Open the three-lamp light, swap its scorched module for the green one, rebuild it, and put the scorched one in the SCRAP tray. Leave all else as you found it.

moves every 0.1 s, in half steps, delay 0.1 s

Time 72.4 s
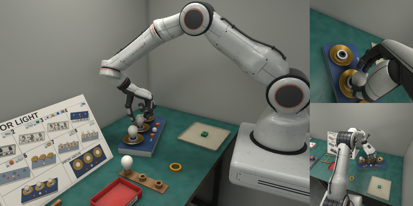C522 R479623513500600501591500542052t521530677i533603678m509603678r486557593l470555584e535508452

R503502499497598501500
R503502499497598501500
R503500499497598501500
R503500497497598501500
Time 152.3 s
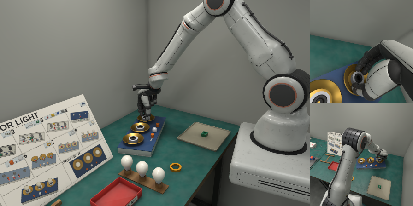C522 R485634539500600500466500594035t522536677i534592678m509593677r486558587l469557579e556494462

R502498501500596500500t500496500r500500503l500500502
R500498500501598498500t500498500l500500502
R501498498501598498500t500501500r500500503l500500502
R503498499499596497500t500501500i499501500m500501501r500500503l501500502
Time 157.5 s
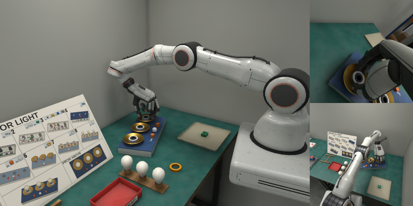C522 R486635540500600500600500495036t521537677i533592678m509595678r486557594l470555585e531542475

Rt502516497i499496499m499492498r500500496l501501496
R504498502500484500500t502521495i499492497m499490497r500500496
R504498502500458500500r500500496l501501496
R502498501500440500500r500500496l501501496
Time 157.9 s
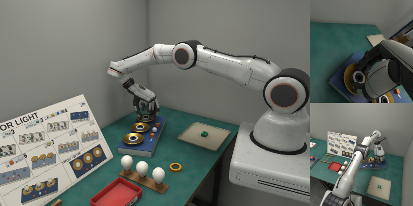C522 R485635540500600500600500505033t521539676i533592677m508593678r486557590l470556581e531541474

R502498501500432500500r500501496
R502498501502424501500r500501496l500501497
R502498501503418499500r500501496l500501497
R502498501503412499500
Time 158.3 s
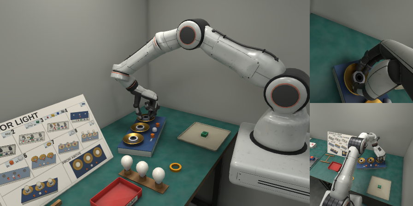C522 R485635540500600499583501556032t521539676i533592677m508593678r486558585l470558576e534522467

R502498501502410501500r500501496l500501497
R502498501502408501500
R502498501502404501500
R501498503502404501500t501519495r499502498l500501499
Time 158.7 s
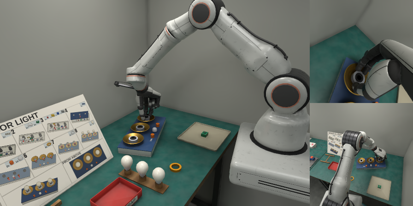C522 R485635539501600499528501596032t521539676i533592677m508593677r486558581l469559573e543504461

R502498501501404503500
R502498501501412503500t500515497i499495499m500494498
R502498501501444503500t500505499i500498499m500498499r500499501l500499500
R502498501501482503500t500499500i500501500m500501500r501499501
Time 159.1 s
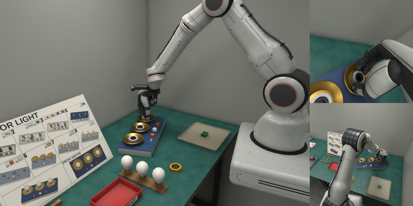C522 R485635538501600500461501592033t522539676i533592677m508593678r486560580l469560572e554495462

R501496503t500498500
R501492503501508503500t500497500i500501500m500501500
R500492504502542501500t500497500i500502500m500502500
R500494504500578500500t500496500i500504500m500504500
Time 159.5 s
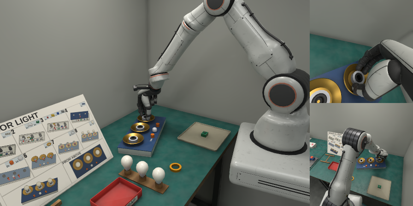C522 R485634539500600500464500593037t522536676i534594677m508595678r487559581l468559573e556494462

R499498502500594500500i500503500
R502498501501600498500i500501500
R503498499501598498500m500501500r500499502l501500502
R503498499499594497500i500501500l501498503
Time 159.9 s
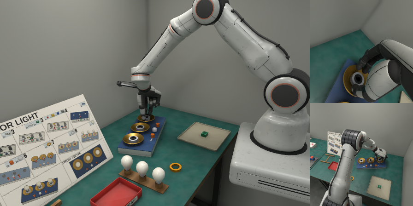C522 R485634540499600500533500595044t521533676i534597677m508599678r487559581l468559573e546501461

R503500499499594497500m500501500r500497504l501498505
R501500498499590497500i500502500r500497504l500499505
R502500496498588499500t500502500i500500501m501499500r499500511l501498509
R502500496498580499500t500505500i500497501m501495500l501499507
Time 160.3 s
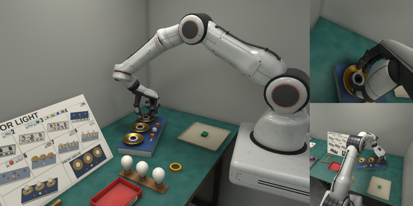C522 R485633540500600501586500552045t521533676i534599677m508600678r487555586l469557579e536517465

R503502499498570499500
R503500499497566501500t500504500i500494500m500495500
R503502499497552501500t500499500i500494500m500495500
R503506499497526501500i500494500m500495500
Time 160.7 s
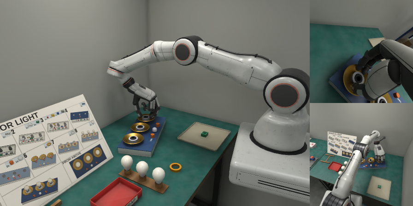C522 R486633540500600501600500501035t522537677i534593678m509594678r486557594l470556585e531537473

R501508498i500494500m499500500
Ri500498500m500499500
Rt501508499i499497499m500496499r500500498l500500499
Rt501515497i499494498m500492498r500500496l501500496
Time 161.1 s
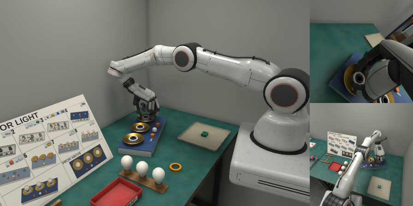C522 R486635540500600500600500495034t521536677i534590679m509593678r486557594l470556584e531543475

Rt501520495i498490496m500490496r500500496
R501500498500486500500r500500496l501501496
R501500498500460500500i498490497m499489496r500500496l501501496
R501498498500442500500t501519496r500501496
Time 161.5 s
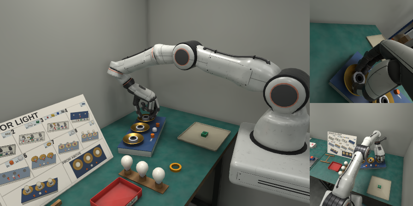C522 R486635540500600500600500504032t521537676i534589678m509592678r486557589l470556580e531541474

R499498497500434500500r500501496l500501497
R501500498502426501500r500501496l500501497
R501500498502418501500
R501500498502414501500r500501496l500501497
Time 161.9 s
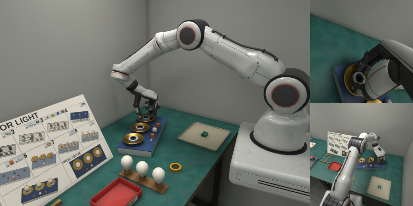C522 R485635540500600500584500555032t522537677i533589678m508592678r486558584l470558576e534522467

R501500498500410500500
R502500496503408499500
R503500497502406501500r499502499l500501499
R503500497502402501500
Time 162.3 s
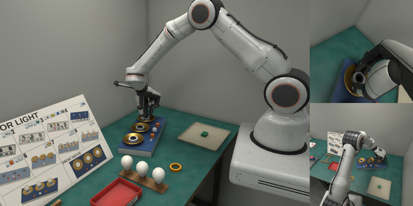C522 R484634540500600500530500595032t522537677i533589678m508592678r486559581l469559573e543505461

R503500497502402501500
R503500497502408501500t499516496i499492498m500492497r500501499
R505500498499442502500t500506499i500497499m500497499
R505500498499480502500t500499500i499500500m500500499r500499500
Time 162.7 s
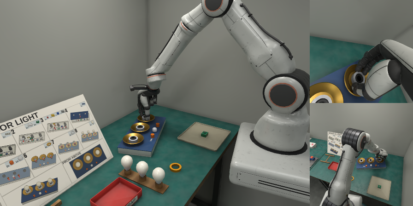C522 R484634539501600500461500592032t522537677i534590678m508592678r486560580l469560573e554495462

R504498500t500498500i499500500m500500499
R504494500500504500500t500497500i500501500m500501500
R503494503500536500500t500497500i500501499m500501500
R502496505502576501500t500495500i500504499m500504500r500500501l500499501
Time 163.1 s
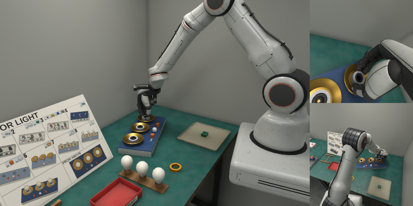C522 R485634539500600499462501592038t522535677i534593679m508595678r486559580l469560573e556494462

R501498503502596501500t499497500i500509499m500505500r500500505l501497504
R501498503501598498500t499499500i500507500r500499505l502496506
R502498501499598497500m501502500r500498510l501498507
R503498499499598497500l500499504
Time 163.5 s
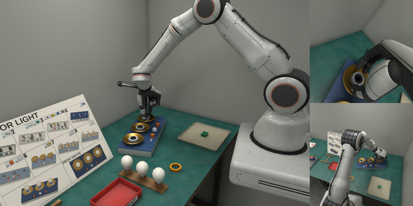C522 R485634540499600500531500595047t522532677i534600678m508600678r486558585l470556578e547500460

R503500499499594497500t500501500r500499506l500500502
R502500501499590497500l501500502
R503500499499586497500t500501500m500499500r500500502l501500504
R503500499498580499500t500505500i500496500m500495500
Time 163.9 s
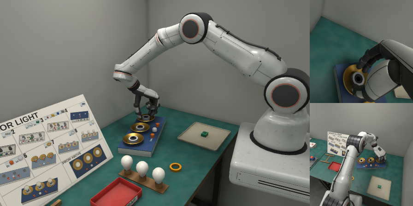C522 R485633540500600501585500553046t522533677i534600678m509600678r486557593l470556582e536516465

R503500499498572499500
R502500501498568499500t500505500i500495500m500495500
R503502499497554501500t499500500i500495500m500495500
R504506500499528502500m500495500
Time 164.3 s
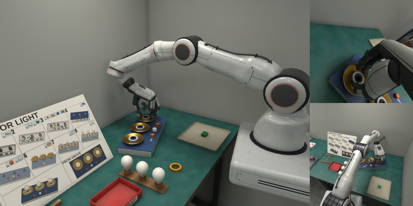C522 R485633540500600500600500503036t522538677i534595678m509595678r486557594l470556584e531537473

R503506499500508500500t500498500i500495500m499500500
R501504498i500495500m500501500
Ri500495500
Rt500507499i500498499m500495499r500500499l500500499
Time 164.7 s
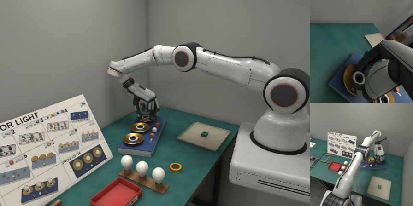C522 R486635540501600500600499495036t521535677i534591678m509594678r486557594l470556584e531543475

Rt501514497i499496498m500492497r500500496l500500496
R501500498500488500500t502521495i498492497m499489496l501500496
R503498499500462500500t501516496i499493498m500491497r500500496l501501496
R501498498500444500500r500500496l501501496
R501498498500436500500t501518496i499492498m500491497r500500496
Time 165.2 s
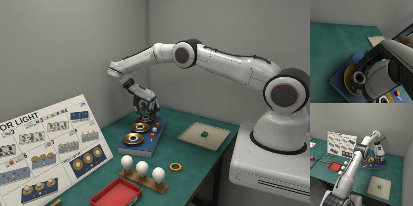C522 R486635540500600500600500509033t522537676i533591678m509592678r486557589l470556580e531537473

R501498498500426500500r500501496l500501497
R501498498502418501500r500501496l500501497
R503498499502414501500r499501496l500501497
R503498499502410501500
